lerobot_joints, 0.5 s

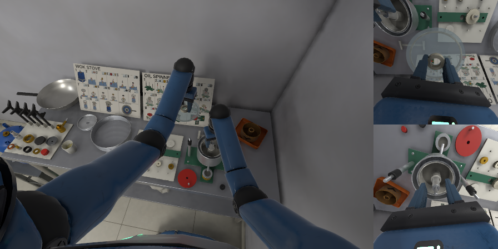R joints -21 25 76 0 -101 -3, 557 -33 190, 1 0 -100, -41 91 0, 46. L joints -9 43 64 0 -107 0, 664 121 294, 0 0 -100, 16 99 0, 38. Torso joints 835. Base. Camera 103 13 951, 58 10 -81, 17 -98 0
{"right_j1.pos": -21.0, "right_j2.pos": 25.5, "right_j3.pos": 75.9, "right_j4.pos": -0.1, "right_j5.pos": -100.9, "right_j6.pos": -3.1, "right_grip.pos": 49, "left_j1.pos": -9.3, "left_j2.pos": 43.4, "left_j3.pos": 63.6, "left_j4.pos": 0.0, "left_j5.pos": -106.9, "left_j6.pos": -0.3, "left_grip.pos": 41, "t1.pos": 834.6, "forward.pos": 0.0, "left.pos": 0.0, "turn_left.pos": 0.0}

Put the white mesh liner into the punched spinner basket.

{"right_j1.pos": -16.7, "right_j2.pos": 12.1, "right_j3.pos": 95.1, "right_j4.pos": 0.2, "right_j5.pos": -106.9, "right_j6.pos": -47.5, "right_grip.pos": 49, "left_j1.pos": -17.1, "left_j2.pos": 37.3, "left_j3.pos": 72.5, "left_j4.pos": -0.1, "left_j5.pos": -109.7, "left_j6.pos": 0.4, "left_grip.pos": 0, "t1.pos": 834.6, "forward.pos": 0.1, "left.pos": 0.0, "turn_left.pos": 0.0}
